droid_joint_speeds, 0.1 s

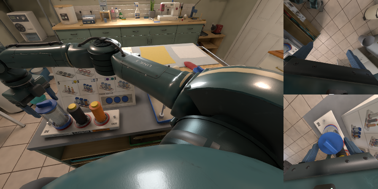R joints 92 -4 -92 47 93 -89 -164, 564 32 1053, 1 1 -100, 58 -82 0, 83. L joints 140 84 -111 111 -74 115 -150, 330 419 1206, 0 0 -100, 0 100 0, 110. Torso joints 474. Base. Head -45 46. Camera 86 -57 1403, 49 -49 -72, -71 -71 0

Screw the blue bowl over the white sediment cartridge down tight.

[0.00, 0.00, 0.00, 0.00, 0.00, 0.00, 0.00, 0.27, 0.00, 0.00, 0.00, 0.00, 0.00, 0.00, 0.00, 0.00, 0.000, 0.000, 0.000, 0.00, 0.00, 0.00]
